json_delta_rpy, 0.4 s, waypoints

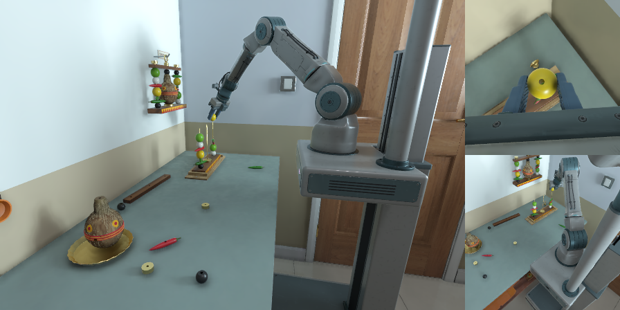R 617 -447 253, 50 -28 -82, -49 -87 0, 37. Base. Camera 229 862 434, 20 -94 -28, -98 -21 1

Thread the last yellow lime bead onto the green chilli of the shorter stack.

{"arm": {"position": {"x": -0.1, "y": 0.6, "z": -9.3}, "rotation": {"roll": 0.1, "pitch": 0.4, "yaw": -0.2}, "grip": 0.28}, "base": {"forward": 0.1, "left": 0.0, "turn_left": 0.0}}
